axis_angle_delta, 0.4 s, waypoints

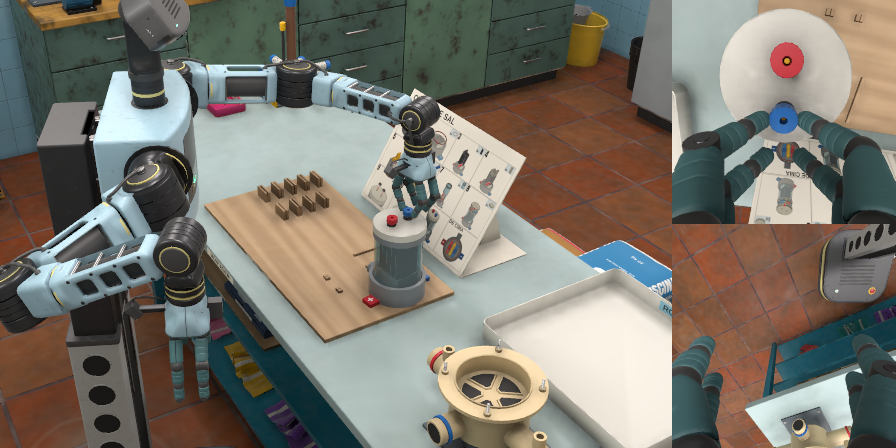R 132 -491 318, 0 0 -100, 0 100 0, 112, tips 19 -66 131, 19 66 131, -19 66 131, -19 -66 131. L 591 95 229, 0 0 -100, -55 83 0, 21, tips 19 18 132, 19 -19 132, -19 -17 131, -19 16 131. Base. Camera 248 -1570 1248, 8 84 -53, 100 -10 0

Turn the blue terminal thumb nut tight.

right position: 0.0 0.0 0.0; rotation: -0.70 -0.71 -0.01 0.1; thumb: 0.0 0.0 0.0; index: 0.0 0.0 0.0; middle: 0.0 0.0 0.0; ring: 0.0 0.0 0.0
left position: 0.2 -0.6 -0.1; rotation: 0.00 0.00 -1.00 21.7; gripper: 0.3; thumb: 0.0 -2.0 -0.9; index: 0.0 3.0 -1.5; middle: 0.0 2.6 -1.3; ring: 0.0 -2.6 -1.3
base: 0.0 0.0 0.0
